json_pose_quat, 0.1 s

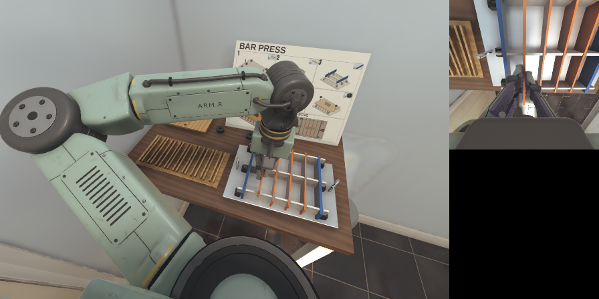R 528 -17 929, 0 0 -100, -5 -100 0, 3. Base. Head 14 50. Camera 231 18 1345, 63 15 -76, 24 -97 0
{"arm": {"position": [0.528, -0.017, 0.929], "rotation": [0.001, 1.000, -0.026, -0.001], "gripper": 0.003}, "base": [0.000, 0.000, 0.000], "head": [0.239, 0.865]}

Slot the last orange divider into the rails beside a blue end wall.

{"arm": {"position": [0.528, -0.017, 0.917], "rotation": [-0.003, 1.000, -0.026, -0.002], "gripper": 0.000}}
